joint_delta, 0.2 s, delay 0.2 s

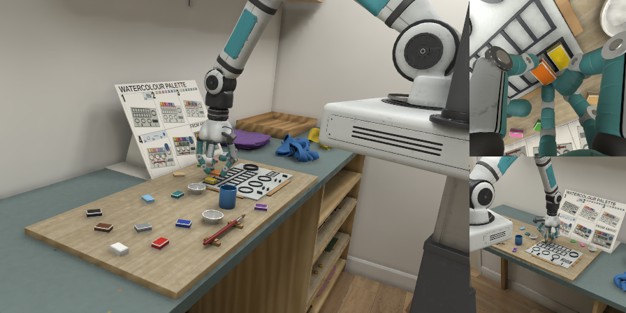R joints -6 46 106 1 28 -7, 567 57 53, 0 0 -100, 97 22 0, 24, tips 0 -31 147, 26 -8 108, 8 12 147, -8 12 147, -26 -8 109. Torso joints 779. Base. Camera -186 875 406, 62 -74 -27, -75 -65 9

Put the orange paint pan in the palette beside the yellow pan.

R500517492499492501485t500507497i500500500m497495497r503495497l500500500 B500500500
